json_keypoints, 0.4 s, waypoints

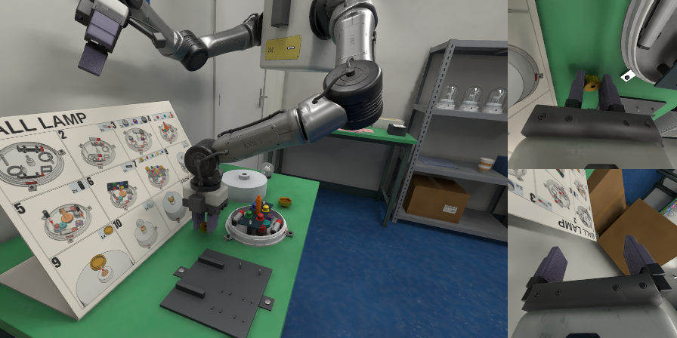R 661 185 403, 35 55 -76, -24 83 50, 94. L 482 297 34, 0 0 -100, -64 77 0, 26. Base. Camera 655 778 380, -50 -79 -36, -86 51 7
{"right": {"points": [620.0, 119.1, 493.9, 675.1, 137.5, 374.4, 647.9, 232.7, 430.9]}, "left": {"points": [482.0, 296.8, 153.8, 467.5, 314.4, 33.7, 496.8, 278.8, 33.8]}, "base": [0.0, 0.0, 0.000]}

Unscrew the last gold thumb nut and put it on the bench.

{"right": {"points": [619.9, 119.2, 493.8, 675.0, 137.7, 374.3, 647.8, 232.9, 430.8]}, "left": {"points": [481.5, 297.1, 146.7, 462.6, 320.5, 26.6, 501.5, 273.4, 26.8]}}
